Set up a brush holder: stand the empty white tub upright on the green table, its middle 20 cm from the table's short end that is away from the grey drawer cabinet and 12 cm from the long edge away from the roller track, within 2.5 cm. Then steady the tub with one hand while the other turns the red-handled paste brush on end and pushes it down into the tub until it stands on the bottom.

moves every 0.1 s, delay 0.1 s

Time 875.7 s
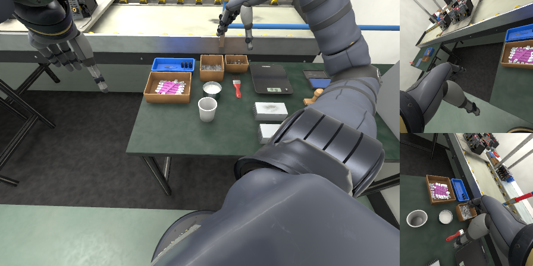C556 R528564381500600500430500572096t515488623i521606624m504606625r487607622l472604602e597567334 L442558329500600500570500428096t515512623i521394624m504394625r487393622l472396602e405523252

hold
Rm500498500
Ri498500500m500481499r500489501l500498501
Ri496500500m500456485r500458494l502476507
Ri495500500m502445462r502437467l506446496
Rm502460457r503451448l507440468
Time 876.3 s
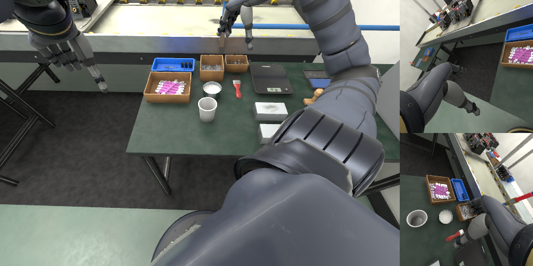C556 R528564381500600500430500572085t515488623i518605624m504571617r487576620l473588608e597567334 L442558329500600500570500428096t515512623i521394624m504394625r487393622l472396602e405523252

Ri498500500m502484470l505463455
Rm501496487l501490465
Rm500499494l500500486
Rt500501500i500499500m500500496r500500495l500501494
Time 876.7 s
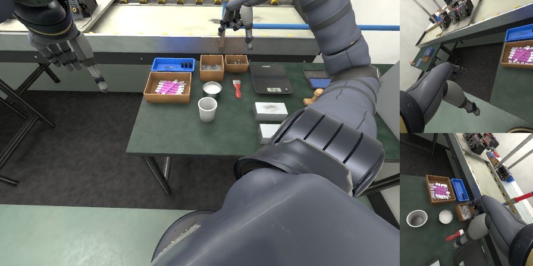C556 R528564381500600500430500572072t515488623i515605624m506544578r490540571l478538564e597567334 L442558329500600500570500428096t515512623i521394624m504394625r487393622l472396602e405523252

R501502500500499500500t500509501i500491501m500500497 L501501500501500499500
R501504501500498500500t500514501i500488501 L504503501502501497500
R503509502501496500500t500514499i500485495 L509508503504502494500
R505515503502493499500t500512493i500486489 L513513505505502491500
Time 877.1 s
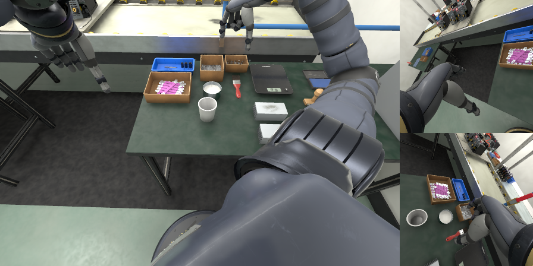C556 R529565382500600500429500570055t515499624i515594625m506543574r490540566l479539560e597568334 L443559330503600502569500428096t515512623i521394624m504394625r487393622l472396602e405523252

R507521504502491499500t500513485i500486483 L517517506507503488500
R508524506502489499500t501510485i501489488 L521520508509504486500
R508526506503488499500t501511489i501491494 L523521508511505485500
R508526506503488498500t500503497i500499500 L522522508511505485500
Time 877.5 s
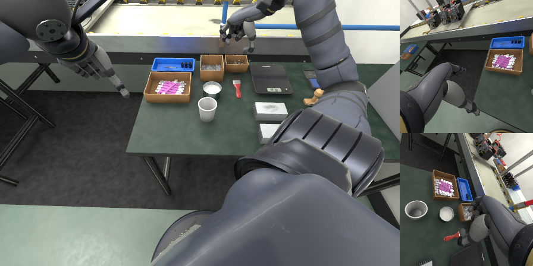C556 R532574384501600503419499559030t516515609i516575608m506543574r490540566l479539560e597577331 L452567333521597513565496424096t515512623i521394624m504394625r487393622l472396602e402532252

R509526506503489498500t500511497i501492497m500500497r500500498l500500498 L522522508510504485500
R509526506503489499500t500504499i500498500m500501500r500501500l501500500 L523523508510504484500
R509527505503488499500t500505498i501494498m500500499r500500499l501500500 L523523509510505484500e494534497
R508526505503488499500t501510497i502489496m500500498r500500497l500501498 L523523508510505485500
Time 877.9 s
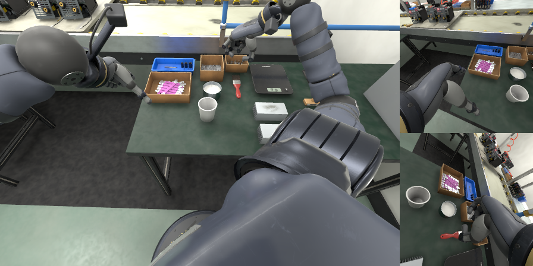C556 R536585387502600508410498544018t516524606i517570607m506544573r490540566l479539559e596585327 L463576337543587525558494419096t515512623i521394624m504394625r487393622l472396602e398546251

R508526505503488499500t500497500i500499500m500500501r500500501l500500501 L523522508510504485500
R509526506502488499500t500496501i499505502m500500502l500500501 L523522509510504484500
R509526506502488498500r500500502e501505492 L523523509511505484500
R509526506503489498500 L523524509511505484500
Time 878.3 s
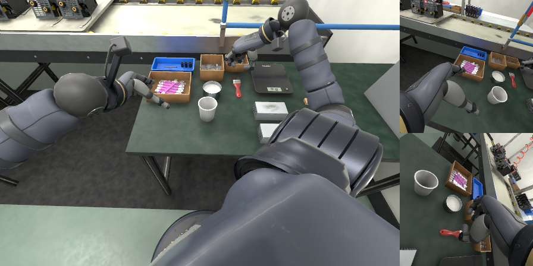C556 R539596389501599512404498528018t516523606i517569607m506544574r490540566l479539559e595591323 L473584342563570533551495414096t515512623i521394624m504394625r487393622l472396602e398562250

R509526505503489499500 L523524509510504485500
R509526506503488499500 L524524509510504485500
R508524506503489499500 L522522509510504485500
R507522505502490499500 L519520508508503487500
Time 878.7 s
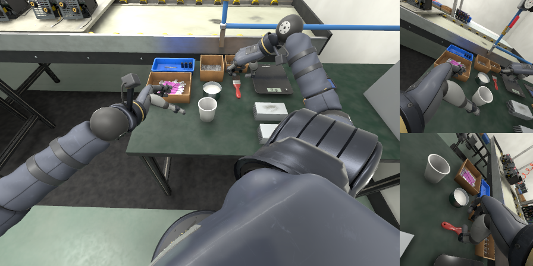C556 R543608392501599517401499511020t516522606i517570607m506544574r490540566l479539559e595594321 L484594346579549538544498410096t515512623i521394624m504394625r487393622l472396602e403582247

R505516503502493499500 L515515506506502490500
R504510502501495499500 L510510503505502493500
R502505501 L505505501
R501501501501499500500
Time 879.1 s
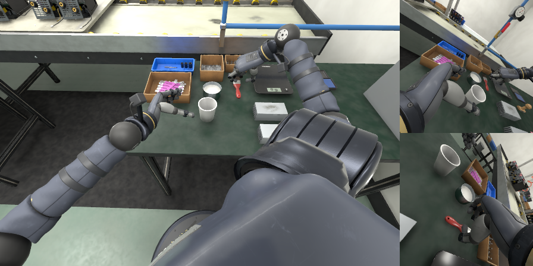C556 R545614394500598519400500501020t516522606i517570607m506544574r490540566l479539559e595595320 L490600348586535538541500409096t515512623i521394624m504394625r487393622l472396602e410595245

R500500500
R500500499500500500500
hold
L502502501
L505504503
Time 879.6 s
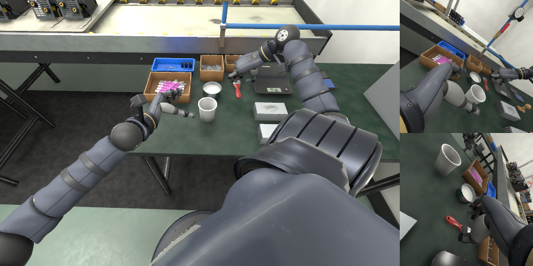C556 R545615394500598519400500500020t516522606i517570607m506544574r490540566l479539559e595595320 L490600349586535538541500409096t515512623i521394624m504394625r487393622l472396602e411596245

L511510505
L517516508e517510507
L523520511e523512509
L526523513e525509512
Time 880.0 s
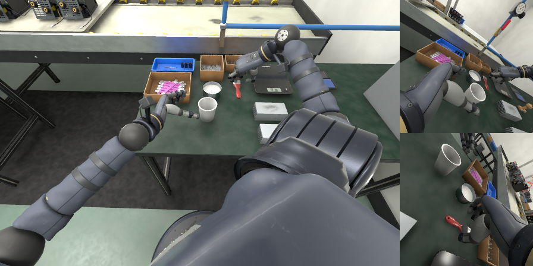C556 R545614394500598519400500500020t516522606i517570607m506544574r490540566l479539559e595595320 L495604351586535538541500409096t515512623i521394624m504394625r487393622l472396602e415598247

L526522512e526507512
L525519511500499499500e526508510
L522515510e525508507
L518511508
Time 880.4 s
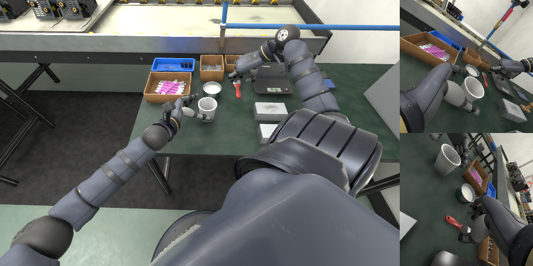C556 R545614394500598519400500500020t516522606i517570607m506544574r490540566l479539559e595595320 L505613356586534539541500409096t515512623i521394624m504394625r487393622l472396602e426602252

L513506506
L508504503
L504502502
hold
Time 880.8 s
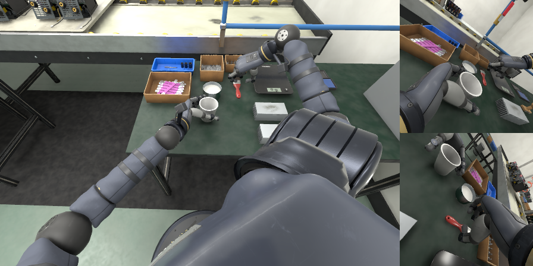C556 R545615394500598519400500500020t516522606i517570607m506544574r490540566l479539559e595595320 L512616359586534539541500409096t515512623i521394624m504394625r487393622l472396602e433604254

hold
Lt500499500i500501500m500501500r500501500
Lt500491501i500509501m500509500r500509500l500507504
Lt500488501i500513501m500512500r500512500l500509505
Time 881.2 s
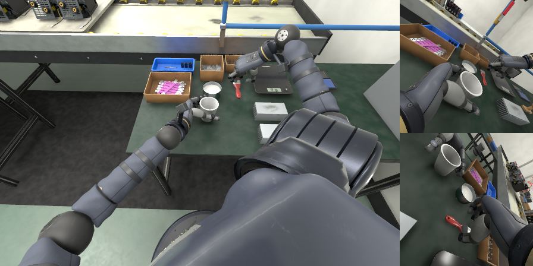C556 R545615394500598519400500500020t516522606i517570607m506544574r490540566l479539559e595595320 L512617360586534539542500409096t515512623i521395624m504394625r487393622l472396602e434604254

Lt500485501i500514501m500512500r500512500l501509504
Lt500487500i500512500m500512500r500512500l501510504
Lt500488500i500511500m500512500r500512500l500508502
Lt500487500i500511500m500512500r500512500l500513501
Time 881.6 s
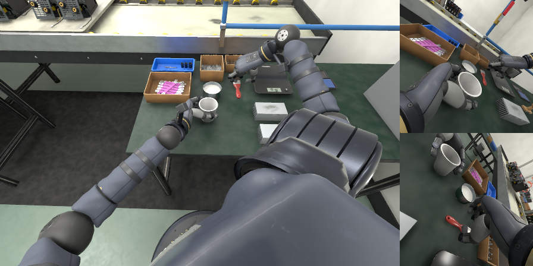C556 R545615394500598519400500500020t516522606i517570607m506544574r490540566l479539559e595595320 L512617359586534539542500409070t515495625i521412626m504409625r488409622l473407608e434604254

Lt500501500i500497500m500512500r500512500l500513500
Lm500512500r500512500l500512500
Lt500496500i500502500m500499500r500500499l500501500
Lt499488500i500507500m500497499r500499500
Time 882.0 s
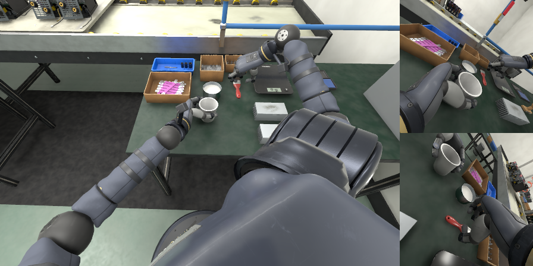C556 R545615394500598519400500500020t516522606i517570607m506544574r490540566l479539559e595595320 L512617359586534539542500409062t516495624i521414626m504422626r487423622l472423609e434604254

Lt499482499i500510499m500497499
Lt499486499i500506499m500501499r500501500
Lm500503499l500501500
Li500506500
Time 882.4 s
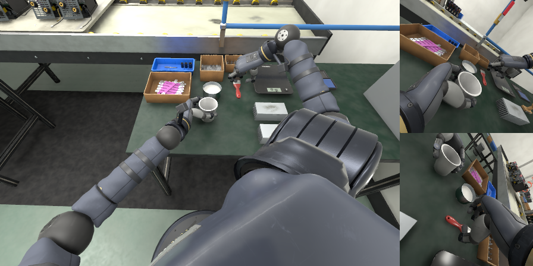C556 R545615394500598519400500500020t516522606i517570607m506544574r490540566l479539559e595595320 L512617359586534539542500409057t515491624i521418625m504419625r487420622l472421609e434604254

Lm500503500
Ll500502500
hold
Re506493500
Re513484499
Re516479499
Re515478499
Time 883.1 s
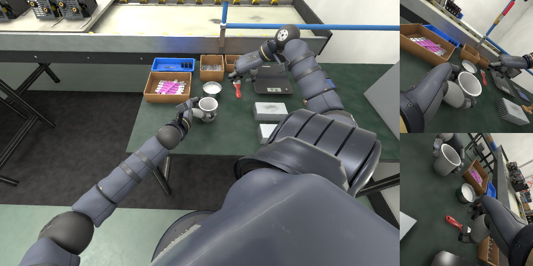C556 R545614394500598519400500500020t516522606i517570607m506544574r490540566l479539559e598592320 L512617359586534539542500409057t515491624i521418625m504419625r487420622l472422609e434604254

Re514477499
Re512478500
hold
hold
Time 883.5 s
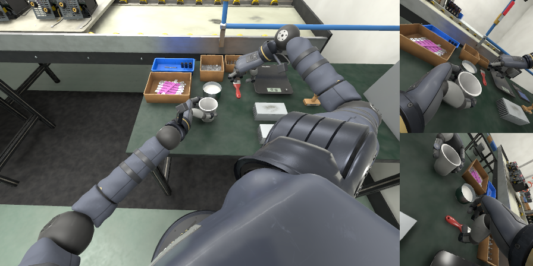C556 R545615394500598519400500500020t516522606i517570607m506544574r490540566l479539559e604582319 L512617359586534539542500409057t515491624i521418625m504419625r487420622l472422609e434604254

hold
R500502500 L498497498
R500505501 L494494496
R500510501 L486492493500499500500e483495496
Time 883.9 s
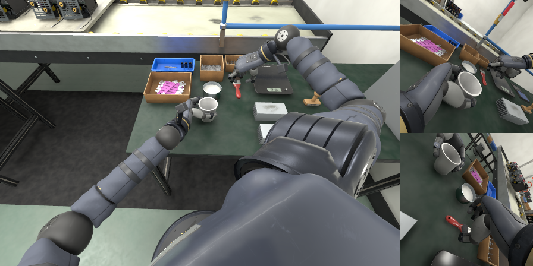C556 R545615394500598519400500500020t516522606i517570607m506544574r490540566l479539559e604582319 L511616359586534539541500409057t515491624i521418625m504419625r487420622l472422609e433604254

R500514501 L477492489500497500500e475495491
R500517501 L469494483500495500500e469497484
R500519501e500501499 L464497480500494500500e470501477
R500518501 L466502481500494500500e476506475
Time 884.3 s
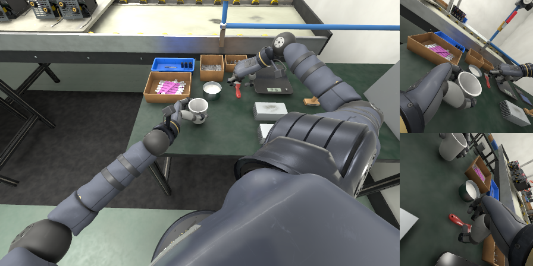C556 R545621395500598519400500500020t516522606i517570607m506544574r490540566l479539559e604583319 L501613353583534544547500412057t515491624i521418625m504419625r487420622l472422609e424602249

R501516500 L472507485500496500500
R500513500 L481510490500498500500
R500510500 L490510495500499500500
R500507500 L496507498
